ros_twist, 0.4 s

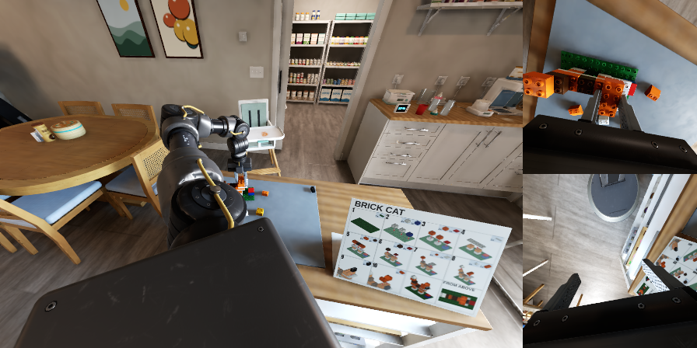R 363 -133 369, 0 0 -100, 0 100 0, 110. L 249 735 113, 0 1 -100, 94 -33 0, 31. Base. Head 67 39. Camera 82 75 691, 30 72 -63, 92 -39 0

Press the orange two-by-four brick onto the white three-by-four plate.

right_twist: {linear: {x: 0.000, y: -0.001, z: 0.000}, angular: {x: 0.00, y: 0.00, z: 0.00}}
right_gripper: {position: 0.110}
left_twist: {linear: {x: 0.000, y: 0.000, z: 0.013}, angular: {x: 0.00, y: 0.00, z: -0.01}}
left_gripper: {position: 0.000}
cmd_vel: {linear: {x: 0.000, y: 0.000}, angular: {z: 0.000}}
head: {pan: 0.00, tilt: 0.00}
